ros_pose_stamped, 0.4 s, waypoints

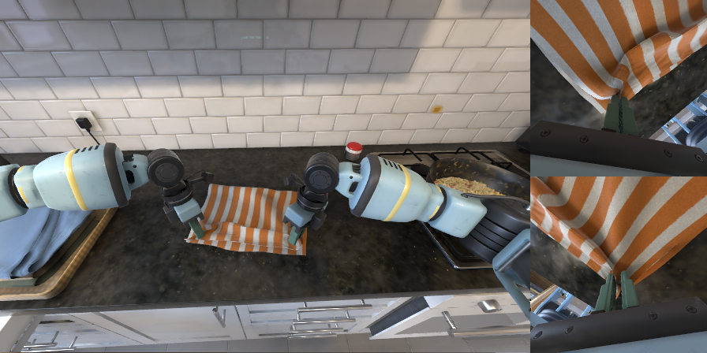R 419 -81 941, -17 19 -97, 67 -70 -26, 10. L 435 181 942, -17 -18 -97, -77 -59 24, 3. Base. Head 0 42. Camera 142 0 1411, 74 0 -67, 0 -100 0
right_pose: {position: {x: 0.4191, y: -0.0808, z: 0.9413}, orientation: {x: -0.920, y: -0.370, z: 0.045, w: 0.121}}
right_gripper: {position: 0.0102}
left_pose: {position: {x: 0.4348, y: 0.1814, z: 0.9425}, orientation: {x: 0.892, y: -0.435, z: -0.038, w: 0.119}}
left_gripper: {position: 0.0025}
base: {forward: 0.0000, left: 0.0000, turn_left: 0.000}
head: {pan: 0.001, tilt: 0.732}

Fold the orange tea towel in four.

right_pose: {position: {x: 0.4188, y: -0.0804, z: 0.9366}, orientation: {x: -0.920, y: -0.371, z: 0.051, w: 0.116}}
right_gripper: {position: 0.0051}
left_pose: {position: {x: 0.4343, y: 0.1818, z: 0.9374}, orientation: {x: 0.892, y: -0.435, z: -0.040, w: 0.115}}
left_gripper: {position: 0.0000}
